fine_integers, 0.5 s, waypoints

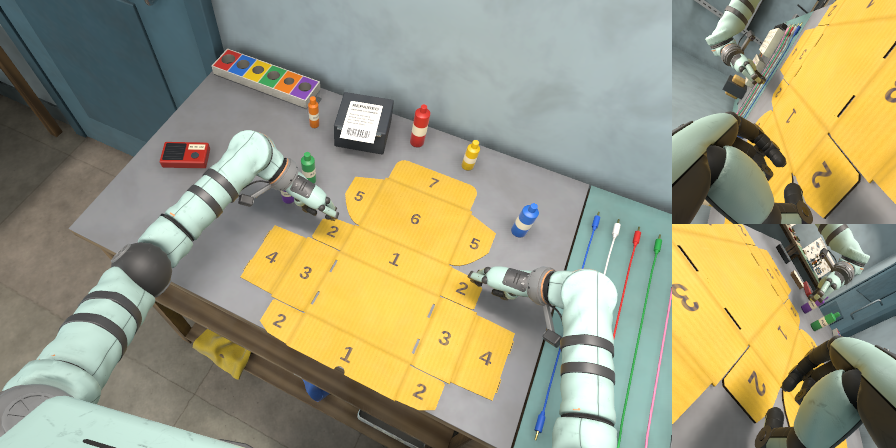R 626 -179 37, 18 20 -96, 1 98 21, 11, tips 14 23 90, 14 56 92, 5 37 62. L 627 172 48, 17 -21 -96, 1 98 -21, 11, tips 14 -23 90, 15 -56 91, 5 -37 62. Base. Camera 167 -96 903, 46 24 -86, 44 -90 -1
62590,-17940,3683,395,29452,3086,1066,1446,2302,9024,1432,5604,9177,497,3653,6204,62706,17194,4794,-64,29576,-3156,1056,1445,-2329,9034,1469,-5602,9126,534,-3687,6223,0,0,0

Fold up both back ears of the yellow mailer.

62582,-17943,3700,398,29455,3086,1104,1450,2275,9035,1425,5619,9182,536,3671,6195,62745,17143,3799,-94,29549,-3098,1088,1447,-2372,9029,1465,-5620,9133,532,-3690,6290,9,17,2
